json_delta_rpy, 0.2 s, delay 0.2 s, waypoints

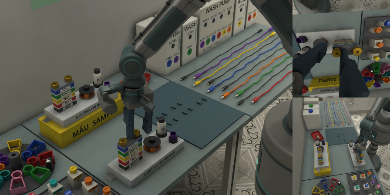R 530 220 145, 4 4 -100, 62 78 6, 40. Base. Camera 47 1115 943, 36 -75 -55, -91 -42 -2

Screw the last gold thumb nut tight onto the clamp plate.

{"arm": {"position": {"x": -4.2, "y": 9.1, "z": 50.0}, "rotation": {"roll": -0.4, "pitch": -0.2, "yaw": 11.0}}, "base": {"forward": 0.3, "left": 0.0, "turn_left": 0.0}}
